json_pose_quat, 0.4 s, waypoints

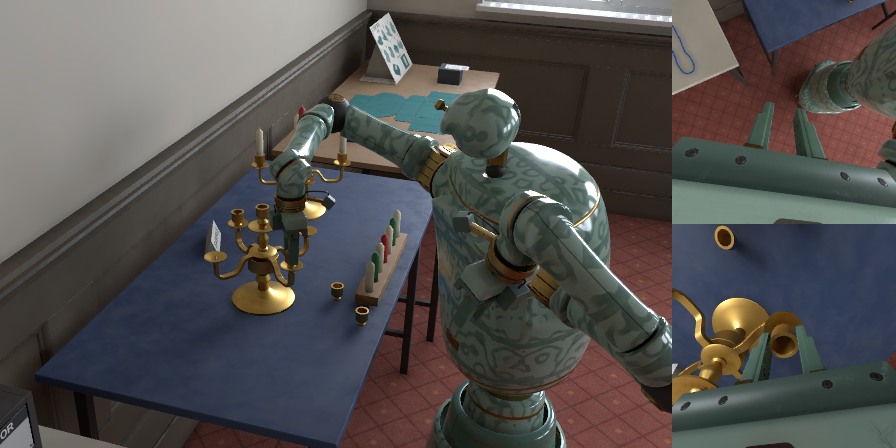R 460 -236 180, -2 0 -100, -1 100 0, 30. L 334 352 383, 14 -41 -90, -94 -34 1, 26. Base. Camera 813 1160 985, -28 -85 -45, -96 29 3
{"right": {"position": [0.460, -0.236, 0.180], "rotation": [0.008, 0.007, -1.000, 0.000], "gripper": 0.030}, "left": {"position": [0.334, 0.352, 0.383], "rotation": [0.130, 0.798, -0.560, 0.179], "gripper": 0.026}, "base": [0.000, 0.000, 0.000]}

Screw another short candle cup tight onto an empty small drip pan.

{"right": {"rotation": [0.007, -0.430, -0.903, 0.003], "gripper": 0.000}, "left": {"position": [0.334, 0.351, 0.383]}}
